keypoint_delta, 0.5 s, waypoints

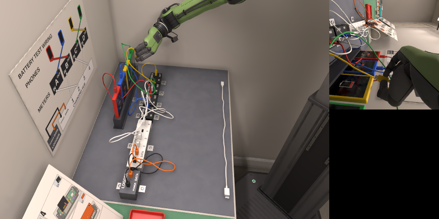R -119 637 881, -83 53 -16, 7 -19 -98, 2, tips 18 34 106, 19 57 109, 7 45 63, -10 43 56. Base. Camera 824, 0 73 69, 100 0 0

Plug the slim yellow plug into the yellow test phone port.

R478505489495494518492496527t500504498i501495498m500500501r500500500 B500500500
